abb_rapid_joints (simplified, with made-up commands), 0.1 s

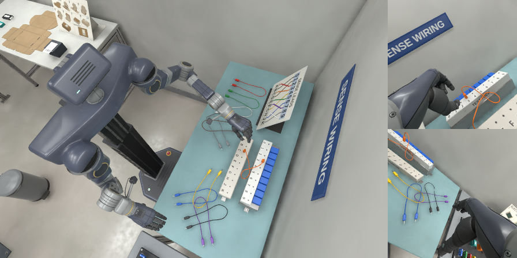R joints 99 14 -68 142 31 -109 -7, 321 -281 234, 0 0 -100, 100 0 0, 96, tips 15 -12 123, 21 106 124, 4 106 125, -13 107 122, -28 104 102. L joints 76 53 -92 104 40 -28 22, 570 213 233, 48 -26 -84, -83 19 -53, 14, tips 15 -27 124, 15 -68 126, 6 -43 74, -10 -40 66, -22 -39 59. Torso joints 737. Base. Camera 623 -216 1222, -28 35 -89, 89 43 -12
T_ROB_R: MoveAbsJ [99.2,14.3,-68.4,142.0,31.1,-108.6,-6.9], v10, fine, tool0;
T_ROB_R: g_MoveTo 96.0;
T_ROB_R: Set_thumb [14.9,-12.0,123.1];
T_ROB_R: Set_index [21.1,105.6,124.2];
T_ROB_R: Set_middle [3.9,106.3,125.3];
T_ROB_R: Set_ring [-12.6,106.7,121.6];
T_ROB_R: Set_little [-28.2,104.3,102.2];
T_ROB_L: MoveAbsJ [75.5,53.5,-92.1,103.6,40.0,-27.5,22.1], v10, fine, tool0;
T_ROB_L: g_MoveTo 14.2;
T_ROB_L: Set_thumb [14.9,-26.6,124.2];
T_ROB_L: Set_index [14.8,-68.0,125.9];
T_ROB_L: Set_middle [6.2,-43.5,74.2];
T_ROB_L: Set_ring [-10.1,-39.9,66.3];
T_ROB_L: Set_little [-21.6,-38.7,59.3];
Set_torso [737.4];
Set_base [0.0,0.0,0.0];

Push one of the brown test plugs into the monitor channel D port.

T_ROB_R: MoveAbsJ [99.2,14.3,-68.4,142.0,31.0,-108.5,-6.9], v10, fine, tool0;
T_ROB_L: MoveAbsJ [76.6,44.1,-87.6,106.7,31.0,-35.6,28.9], v400, fine, tool0;
T_ROB_L: g_MoveTo 13.8;
T_ROB_L: Set_thumb [15.0,-26.5,124.2];
T_ROB_L: Set_index [15.0,-68.3,125.6];
T_ROB_L: Set_middle [6.2,-43.7,74.3];
T_ROB_L: Set_ring [-10.2,-39.9,66.4];
T_ROB_L: Set_little [-21.3,-38.7,59.2];
